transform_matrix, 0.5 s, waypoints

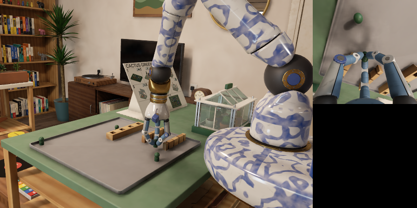R 455 -5 39, 1 0 -100, 100 2 1, 9, tips 0 -12 145, 10 6 145, -12 7 145. Base. Camera -59 727 410, 56 -79 -25, -80 -59 6
matrix: -0.023 1.000 0.006 0.455 1.000 0.023 0.001 -0.005 0.001 0.006 -1.000 0.039; gripper: 0.009; thumb: 0.000 -0.012 0.145; index: 0.010 0.006 0.145; middle: -0.012 0.007 0.145
base: 0.000 0.000 0.000

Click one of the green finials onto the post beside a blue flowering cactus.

matrix: -0.037 0.999 0.000 0.435 0.999 0.037 0.001 -0.067 0.001 0.000 -1.000 0.131; gripper: 0.022; thumb: 0.000 0.013 0.128; index: -0.021 -0.011 0.119; middle: 0.021 -0.012 0.117
